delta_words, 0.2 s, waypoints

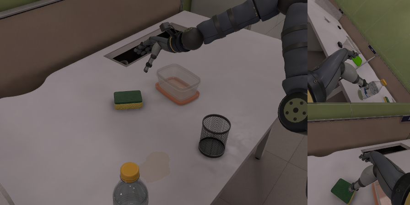R -31 551 969, -65 76 -9, -30 -14 94, 96, tips 15 -13 123, 21 106 124, 4 106 125, -13 107 122, -28 104 102. L 36 476 110, -40 4 91, 91 4 40, 96, tips 15 12 123, 21 -106 124, 4 -106 125, -13 -107 122, -28 -104 102. Camera 714, 1 61 79, 100 -2 0

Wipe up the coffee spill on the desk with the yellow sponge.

done
